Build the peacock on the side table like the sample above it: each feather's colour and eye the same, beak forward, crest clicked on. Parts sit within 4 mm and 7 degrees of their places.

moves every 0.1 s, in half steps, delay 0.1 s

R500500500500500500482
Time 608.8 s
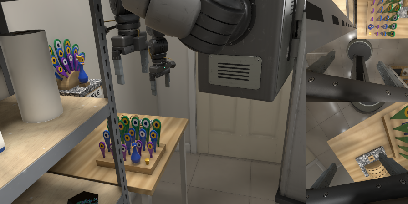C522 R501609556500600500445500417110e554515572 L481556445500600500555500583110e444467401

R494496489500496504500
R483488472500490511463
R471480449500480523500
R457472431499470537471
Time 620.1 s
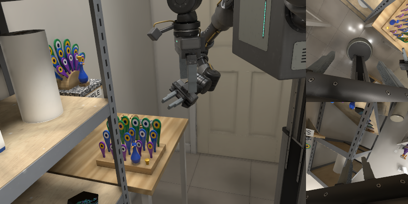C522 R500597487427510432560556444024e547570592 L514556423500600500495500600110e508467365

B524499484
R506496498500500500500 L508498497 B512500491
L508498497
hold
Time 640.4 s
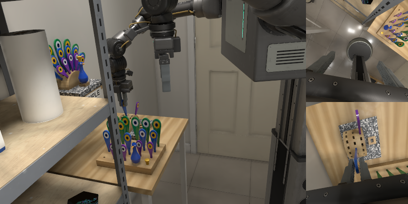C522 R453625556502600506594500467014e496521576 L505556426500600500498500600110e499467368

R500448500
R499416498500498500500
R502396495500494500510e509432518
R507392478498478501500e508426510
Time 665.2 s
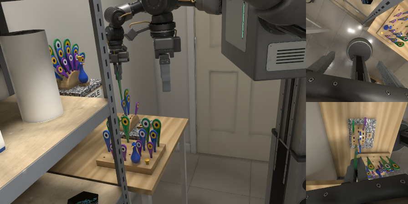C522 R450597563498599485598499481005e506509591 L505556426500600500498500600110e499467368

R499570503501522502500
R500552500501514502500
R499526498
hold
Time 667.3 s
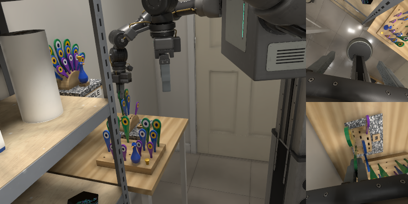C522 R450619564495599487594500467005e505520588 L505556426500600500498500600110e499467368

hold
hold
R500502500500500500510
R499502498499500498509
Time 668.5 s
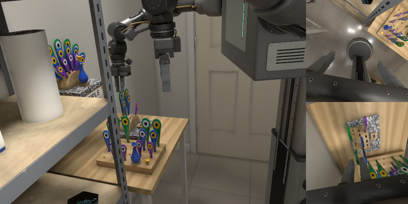C522 R450605564495599486594500467014e507512591 L505556426500600500498500600110e499467368

R525450457502504499523
R535460434504508499500
R541466415503510497500e490478491
R544474405503510497500e482482479
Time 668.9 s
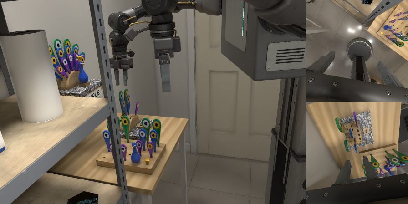C522 R456596551495599488592500462037e507508591 L505556426500600500498500600110e499467368

R543484403503510497500e474488471
R542494401503512497500
R538502401503512497500
R535514400503512497500
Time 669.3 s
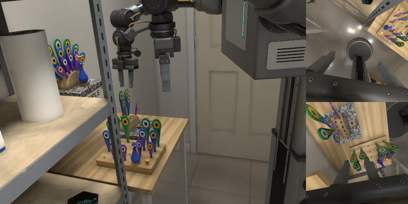C522 R464594531496600491589500454037e501507584 L505556426500600500498500600110e499467368

R531524399505512496500
R525534401505514496500
R520542405503514497500e456526416
R517552406503514497500
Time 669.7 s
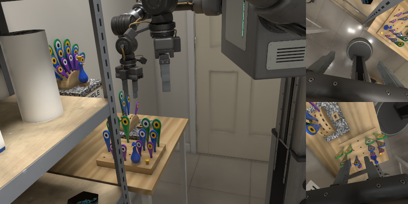C522 R470601511498600495584499446037e491512567 L505556426500600500498500600110e499467368

R512558412504512499500
R509564416504512499500
R506570419504512499500
R503572422504510499500
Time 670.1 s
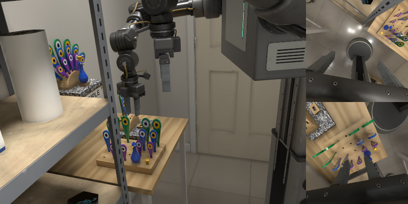C522 R471614493499600498579500438037e485522548 L505556426500600500498500600110e499467368

R501572429502510499500
R499570439502508499500
R498560454502506499500e502540437
R500548470e504528458
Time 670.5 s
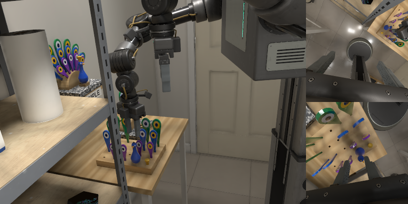C522 R471629480500600500575500434037e484532532 L505556426500600500498500600110e499467368

R500532487
R500518496
hold
hold
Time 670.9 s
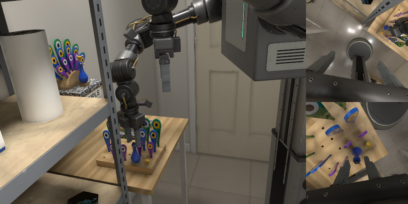C522 R471633478500600500575500434037e485535529 L505556426500600500498500600110e499467368

hold
R500520500500502500500
R500540500
R501544502
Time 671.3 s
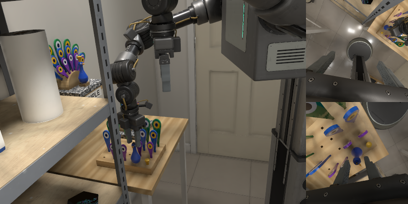C522 R471637478500600500574500433037e486538529 L505556426500600500498500600110e499467368

R501534502
R500520500
hold
hold
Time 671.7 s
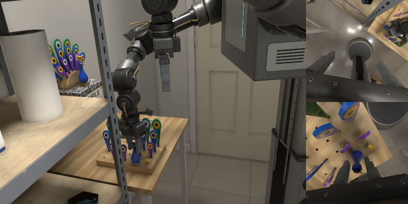C522 R471642478500600500574500433037e487541528 L505556426500600500498500600110e499467368

R502498499500500500463
hold
hold
hold
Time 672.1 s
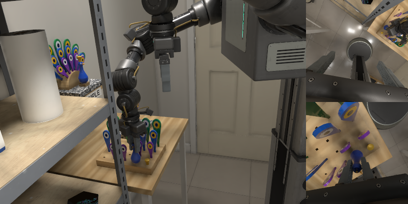C522 R471642478500600500574500433020e486541528 L505556426500600500498500600110e499467368

hold
hold
R500476500
R499448503500496500500
R498420511500484500500e484440525
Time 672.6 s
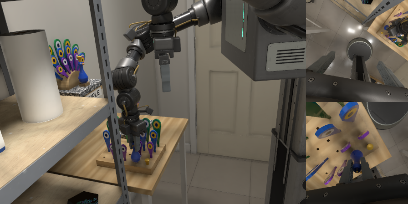C522 R471637478500600500575500434020e486538529 L505556426500600500498500600110e499467368

R502410523500472500500e483426536
R500410540500462500500
R499416562500456500500
R498434582499450498500
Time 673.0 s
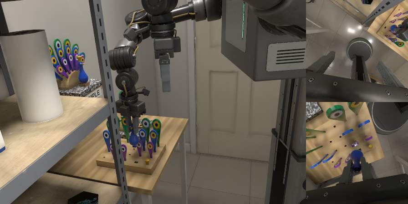C522 R471619486499600500589501454020e483523539 L505556425500600500498500600110e499467368

R499452594501448497500
R499470601502446499500
R498482605502444499500
R499496607500442500500e527476586
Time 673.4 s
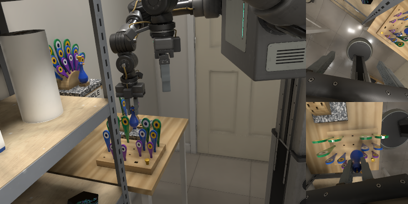C522 R471611506500600500600500491020e487515558 L505556426500600500498500600110e499467368

R500506604500442500500e532482582
R500518604500444500500e535494577
R501528602500444500500e537504572
R501536600500446500500e536506563
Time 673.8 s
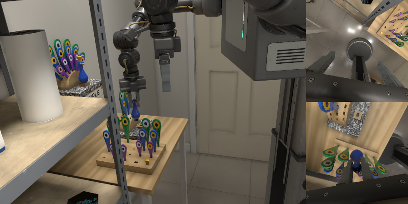C522 R471615528500600500595500531020e494513574 L505556426500600500498500600110e499467368

R502542597500446500500
R502550593500450500500
R504556586501454502500
R502556576501462502500e534540539
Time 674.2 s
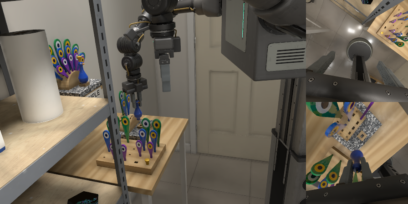C522 R472625547500600500578500563020e501517584 L505556426500600500498500600110e499467368

R501550561501470502500
R503544542500480500500
R501532521500488500500
R500518506
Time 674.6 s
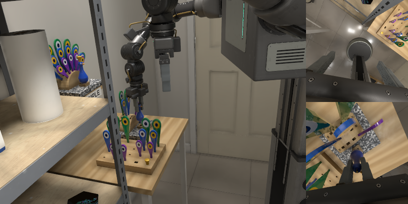C522 R472634557500600500567500574020e505523588 L505556426500600500498500600110e499467368

hold
hold
hold
hold
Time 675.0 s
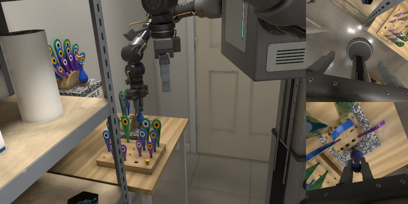C522 R472635557500600500566500575020e505524588 L505556426500600500498500600110e499467368

R500502500
R500506500
R502510499
R502510499
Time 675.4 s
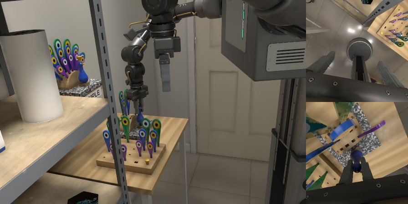C522 R472636557500600500566500575020e505525587 L505556426500600500498500600110e499467368

R500510500
R500510500
R500512500
R500512500
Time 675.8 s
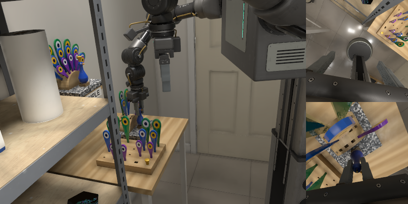C522 R472639557500600500566500575020e505526587 L505556426500600500498500600110e499467368

R500508500
hold
hold
R500498500500500500514
hold
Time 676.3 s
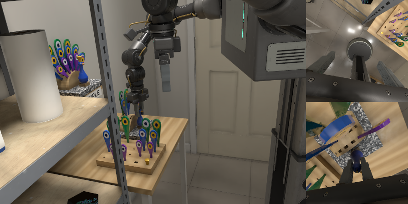C522 R472640557500600500566500575020e505527586 L505556426500600500498500600110e499467368

R500500500
hold
hold
R500484500
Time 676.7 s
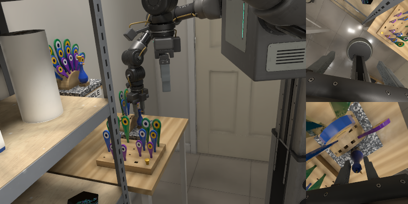C522 R472640557500600500567500575034e505527586 L505556426500600500498500600110e499467368

R502458499
R497430492502496506500
R494414483506490511490
R484410463510484515500e490444495
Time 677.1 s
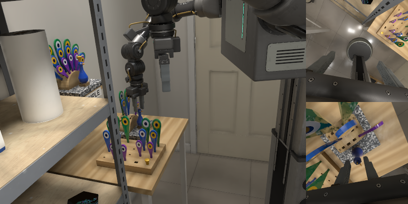C522 R471627555496600502564501577034e506520590 L505556426500600500498500600110e499467368

R477420443513480519500e472450470
R468436424515478524500e459460451
R462458416515476524500e450476433
R456480410514476527500e445492420
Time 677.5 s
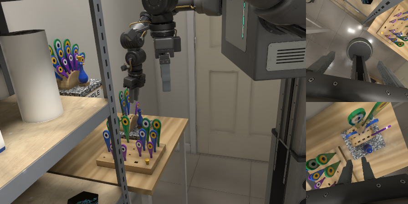C522 R465614541480597510551502586024e499511581 L505556426500600500498500600110e499467368

R452500411513476525500
R452514417513478523500
R457526429511482519500
R466532449507488514500
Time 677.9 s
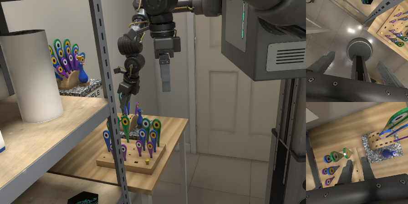C522 R455616525463592514537501593024e489515563 L505556426500600500498500600110e499467368

R475532473505492509500
R485524493
hold
hold
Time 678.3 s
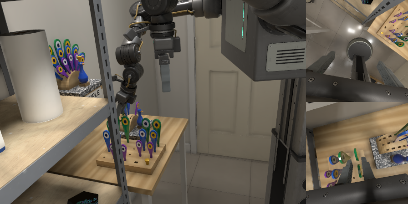C522 R452621521459590515534499594024e487519558 L505556426500600500498500600110e499467368

hold
R499502498
R492516501
R482532504498500501500
